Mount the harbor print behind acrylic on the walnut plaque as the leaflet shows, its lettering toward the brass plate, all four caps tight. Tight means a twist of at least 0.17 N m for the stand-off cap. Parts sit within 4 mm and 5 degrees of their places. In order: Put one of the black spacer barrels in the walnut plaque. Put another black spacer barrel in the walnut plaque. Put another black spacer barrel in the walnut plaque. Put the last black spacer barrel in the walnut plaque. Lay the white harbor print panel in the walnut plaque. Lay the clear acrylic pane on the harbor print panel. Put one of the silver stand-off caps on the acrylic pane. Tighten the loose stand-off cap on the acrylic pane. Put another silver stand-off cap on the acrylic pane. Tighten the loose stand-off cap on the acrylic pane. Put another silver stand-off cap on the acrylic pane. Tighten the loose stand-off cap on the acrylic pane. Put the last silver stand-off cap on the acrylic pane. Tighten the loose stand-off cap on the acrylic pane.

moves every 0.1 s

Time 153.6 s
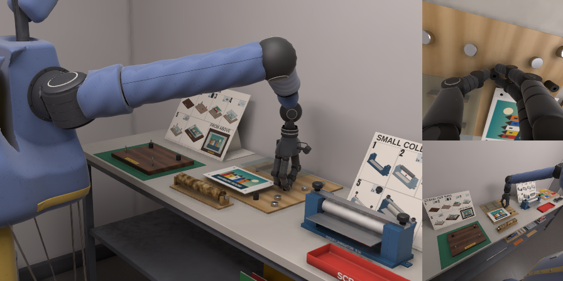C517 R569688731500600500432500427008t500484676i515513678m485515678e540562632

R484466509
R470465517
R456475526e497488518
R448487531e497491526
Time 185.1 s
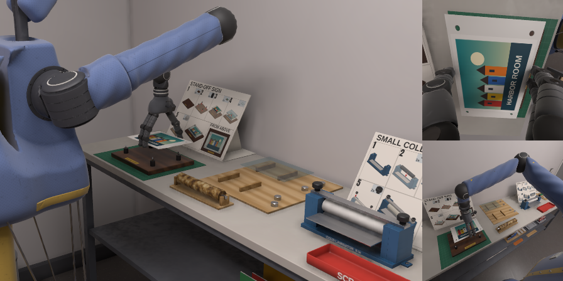C517 R449673809500600499422500438152t500409677i515587679m485587678e503551722

R488515508
R495513503
R499507500
hold
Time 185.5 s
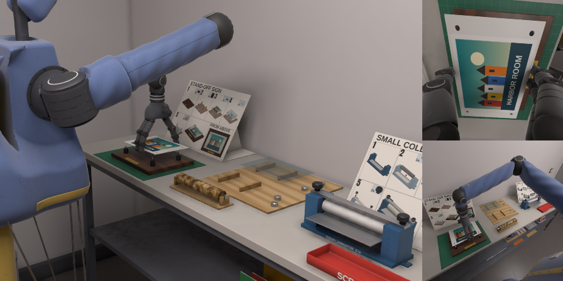C517 R446678812500600500422500438152t500409677i515587679m485587678e502555726

hold
R498498500
hold
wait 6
R498499500
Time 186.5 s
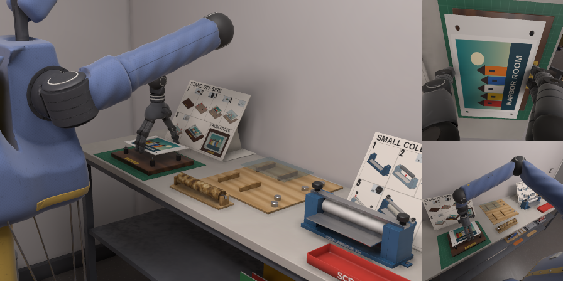C517 R446679811500600500422500438152t500409677i515587679m485587678e502555725

R496499498501500500500t500510504i500491503m500489503
R495499497
R495499497501500500500
R495500498
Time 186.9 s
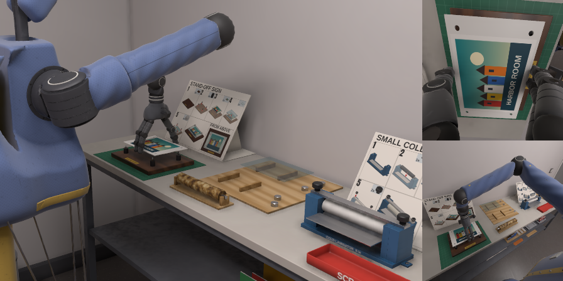C517 R445679810500600501422501438152t500408677i515586679m485586679e503555725

R495500497501500500500
R495499497t500512504i500493502m500491503
R495499497501500501500
R495500497
